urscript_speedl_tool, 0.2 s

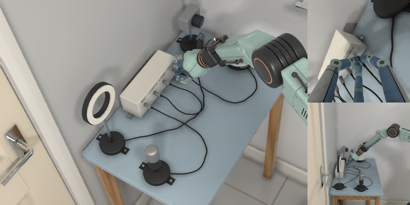R -73 1326 1134, -57 73 37, 62 68 -39, 7, tips 0 -8 144, 12 7 146, -12 7 146. Base. Camera 1380, -10 79 60, 99 12 0

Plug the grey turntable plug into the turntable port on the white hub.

speedl(in_tool([-0.005, 0.012, -0.005, 0.34, 0.01, 0.03]), a=5)
rq_move(255)
set_thumb([0.000, -0.021, 0.004])
set_index([0.039, 0.014, 0.015])
set_middle([-0.040, 0.012, 0.017])
set_base([0.000, 0.000, 0.00])
